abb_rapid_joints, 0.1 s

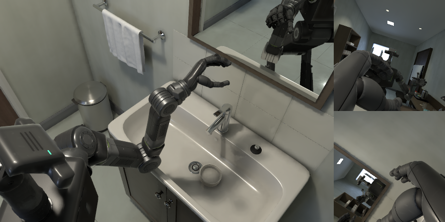R joints 36 32 -17 134 -130 41 -79, 422 -52 1248, 8 98 16, 99 -10 12, 96, tips 15 -12 123, 21 106 124, 4 106 125, -13 107 122, -28 104 102. L joints 35 18 20 132 -7 -67 56, 478 437 1269, 98 7 -18, -6 -78 -62, 45, tips 15 -17 124, 21 -77 126, 4 -77 125, -12 -77 122, -27 -82 110. Torso joints 303. Camera 299 -242 1876, -1 65 -76, 100 0 -1
T_ROB_R: MoveAbsJ [35.6,32.2,-16.8,133.6,-129.7,40.7,-78.8], vmax, fine, tool0;
T_ROB_R: g_MoveTo 96.0;
T_ROB_R: Set_thumb [14.9,-12.0,123.1];
T_ROB_R: Set_index [21.1,105.6,124.2];
T_ROB_R: Set_middle [3.9,106.3,125.3];
T_ROB_R: Set_ring [-12.5,106.7,121.6];
T_ROB_R: Set_little [-28.1,104.3,102.2];
T_ROB_L: MoveAbsJ [35.3,18.2,20.2,132.4,-6.9,-67.1,56.2], vmax, fine, tool0;
T_ROB_L: g_MoveTo 45.4;
T_ROB_L: Set_thumb [15.2,-16.7,124.5];
T_ROB_L: Set_index [21.0,-77.1,125.6];
T_ROB_L: Set_middle [4.1,-77.0,125.4];
T_ROB_L: Set_ring [-12.4,-77.3,121.7];
T_ROB_L: Set_little [-27.5,-82.2,109.5];
Set_torso [302.6];

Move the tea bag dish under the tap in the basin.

T_ROB_R: MoveAbsJ [35.6,32.1,-16.8,133.6,-129.8,40.7,-78.8], vmax, fine, tool0;
T_ROB_L: MoveAbsJ [26.2,26.6,22.0,132.0,6.9,-65.4,48.0], vmax, fine, tool0;
T_ROB_L: g_MoveTo 26.7;
T_ROB_L: Set_thumb [15.2,-25.7,124.5];
T_ROB_L: Set_index [21.0,-65.1,125.6];
T_ROB_L: Set_middle [4.1,-65.0,125.4];
T_ROB_L: Set_ring [-12.5,-66.3,121.7];
T_ROB_L: Set_little [-27.5,-71.2,109.5];
